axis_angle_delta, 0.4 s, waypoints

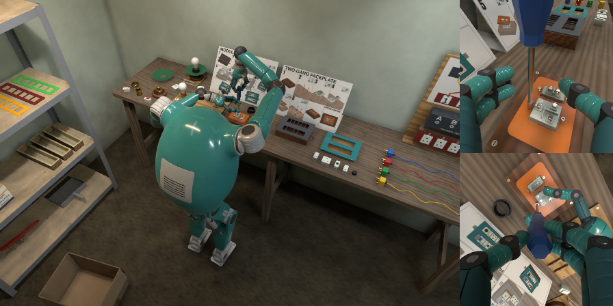R 500 64 1039, 1 1 -100, -84 55 0, 15, tips 0 -16 145, 12 16 146, -12 16 146. L 491 68 914, 37 -87 -33, -92 -39 -1, 49, tips 0 34 145, 12 -32 146, -12 -32 146. Base. Camera -874 -666 2171, 59 34 -73, 50 -87 0

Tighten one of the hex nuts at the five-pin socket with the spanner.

right position: -0.2 -0.2 -0.1; rotation: 0.00 0.01 -1.00 39.5; gripper: 0.0; thumb: 0.0 1.2 -0.5; index: 0.0 -1.2 -0.5; middle: 0.0 -0.9 -0.3
left position: 0.0 0.0 0.0; rotation: -0.81 -0.59 -0.03 0.2; gripper: 5.0; thumb: 0.0 0.1 0.0; index: 0.0 0.0 0.0; middle: 0.0 0.0 0.0
base: 0.0 -0.1 0.0
